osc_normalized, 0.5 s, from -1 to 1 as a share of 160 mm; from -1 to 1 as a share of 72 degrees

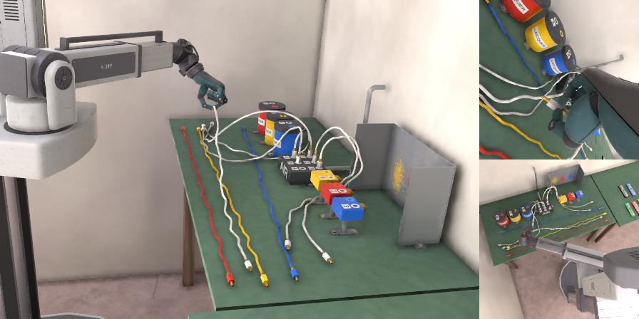R 390 572 961, 14 -40 -90, 95 32 0, 0, tips 18 37 105, 19 57 103, 7 33 71, -8 29 64, -17 31 57. Base. Camera 678 -1195 1518, -10 92 -38, 99 13 5

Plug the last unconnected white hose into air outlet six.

[0.580, -0.303, 0.212, -0.355, -0.172, 0.029, 1.00, 0.000, 0.000, 0.000, 0.000, 0.000, 0.000, 0.000, 0.000, 0.000, 0.000, 0.000, 0.000, 0.000, 0.000, 0.000, 0.000, 0.000, 0.000]
